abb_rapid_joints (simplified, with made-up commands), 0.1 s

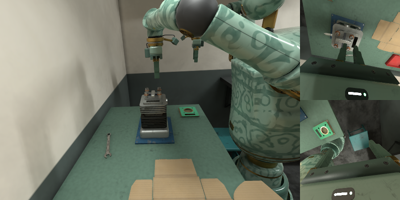R joints 31 142 -18 126 161 -85 35, 301 -412 297, 0 0 -100, 0 -100 0, 110. L joints 131 9 -103 79 -93 108 -138, 491 10 297, 0 0 -100, -19 98 0, 21. Torso joints 281. Base. Camera 380 678 458, 20 -90 -38, -98 -19 -6
T_ROB_R: MoveAbsJ [30.7,142.2,-18.2,126.4,161.1,-85.4,34.9], v10, fine, tool0;
T_ROB_R: g_MoveTo 110.0;
T_ROB_L: MoveAbsJ [130.7,9.2,-103.0,79.3,-93.2,108.3,-137.7], v10, fine, tool0;
T_ROB_L: g_MoveTo 20.8;
Set_torso [281.1];
Set_base [0.0,0.0,0.0];

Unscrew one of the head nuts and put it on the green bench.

T_ROB_L: MoveAbsJ [130.2,9.6,-102.9,80.4,-93.4,107.6,-137.2], v50, fine, tool0;
